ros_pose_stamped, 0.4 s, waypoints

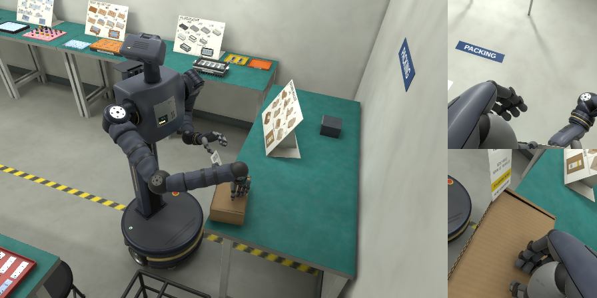R 552 -15 895, 4 -24 -97, -33 91 -24, 19, tips 15 30 124, 21 65 126, 4 65 126, -12 64 121, -27 66 109. L 358 88 1000, 91 -41 -9, -34 -61 -72, 46, tips 15 -16 124, 21 -77 125, 4 -77 126, -13 -78 122, -28 -80 109. Base. Camera 1073 -799 1956, -46 61 -65, 77 63 5
right_pose: {position: {x: 0.5520, y: -0.0150, z: 0.8953}, orientation: {x: -0.171, y: 0.978, z: -0.123, w: 0.001}}
right_gripper: {position: 0.0193}
right_thumb: {thumb_x: 0.0149, thumb_y: 0.0303, thumb_z: 0.1242}
right_index: {index_x: 0.0214, index_y: 0.0646, index_z: 0.1263}
right_middle: {middle_x: 0.0039, middle_y: 0.0648, middle_z: 0.1258}
right_ring: {ring_x: -0.0124, ring_y: 0.0642, ring_z: 0.1214}
right_little: {little_x: -0.0273, little_y: 0.0661, little_z: 0.1091}
left_pose: {position: {x: 0.3585, y: 0.0879, z: 1.0001}, orientation: {x: -0.602, y: 0.425, z: -0.663, w: 0.129}}
left_gripper: {position: 0.0461}
left_thumb: {thumb_x: 0.0146, thumb_y: -0.0163, thumb_z: 0.1243}
left_index: {index_x: 0.0211, index_y: -0.0774, index_z: 0.1254}
left_middle: {middle_x: 0.0038, middle_y: -0.0774, middle_z: 0.1256}
left_ring: {ring_x: -0.0125, ring_y: -0.0780, ring_z: 0.1217}
left_little: {little_x: -0.0276, little_y: -0.0798, little_z: 0.1090}
base: {forward: 0.0000, left: 0.0000, turn_left: 0.000}

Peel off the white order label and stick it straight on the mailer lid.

right_pose: {position: {x: 0.5519, y: -0.0176, z: 0.8939}, orientation: {x: -0.171, y: 0.977, z: -0.129, w: -0.005}}
right_gripper: {position: 0.0209}
right_thumb: {thumb_x: 0.0148, thumb_y: 0.0303, thumb_z: 0.1242}
right_index: {index_x: 0.0214, index_y: 0.0634, index_z: 0.1252}
right_middle: {middle_x: 0.0049, middle_y: 0.0687, middle_z: 0.1278}
right_ring: {ring_x: -0.0125, ring_y: 0.0646, ring_z: 0.1219}
right_little: {little_x: -0.0272, little_y: 0.0661, little_z: 0.1091}
left_pose: {position: {x: 0.3596, y: 0.0874, z: 0.9996}, orientation: {x: -0.602, y: 0.426, z: -0.663, w: 0.128}}
left_gripper: {position: 0.0399}
left_thumb: {thumb_x: 0.0152, thumb_y: -0.0219, thumb_z: 0.1238}
left_index: {index_x: 0.0211, index_y: -0.0742, index_z: 0.1249}
left_middle: {middle_x: 0.0038, middle_y: -0.0764, middle_z: 0.1255}
left_ring: {ring_x: -0.0125, ring_y: -0.0718, ring_z: 0.1217}
left_little: {little_x: -0.0276, little_y: -0.0738, little_z: 0.1090}
base: {forward: 0.0001, left: 0.0000, turn_left: 0.000}
